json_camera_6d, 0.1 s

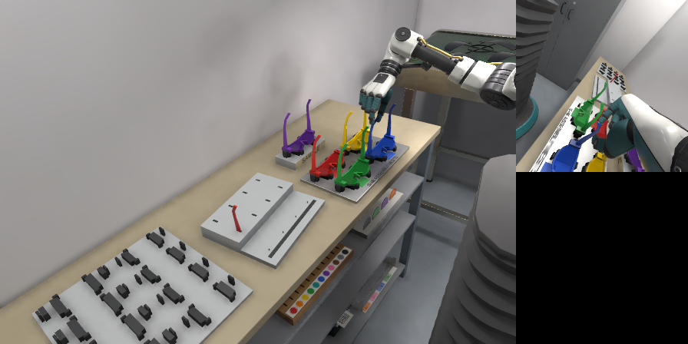R 364 -164 1130, -5 92 40, -70 25 -67, 14, tips 15 26 124, 15 67 125, 6 43 74, -10 40 66, -22 39 60. Base. Camera 697, -9 -82 -56
{"arm": {"position": [0.364, -0.164, 1.130], "rotation": [0.708, 0.315, -0.631, -0.704, 0.247, -0.666], "gripper": 0.014, "thumb": [0.015, 0.026, 0.124], "index": [0.015, 0.067, 0.125], "middle": [0.006, 0.043, 0.074], "ring": [-0.010, 0.040, 0.066], "little": [-0.022, 0.039, 0.060]}, "base": [0.000, 0.000, 0.000]}

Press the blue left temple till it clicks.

{"arm": {"position": [0.364, -0.164, 1.130], "rotation": [0.708, 0.315, -0.632, -0.704, 0.246, -0.666], "gripper": 0.014, "thumb": [0.015, 0.026, 0.124], "index": [0.015, 0.067, 0.125], "middle": [0.006, 0.043, 0.074], "ring": [-0.010, 0.040, 0.066], "little": [-0.021, 0.039, 0.059]}, "base": [0.000, 0.000, 0.000]}
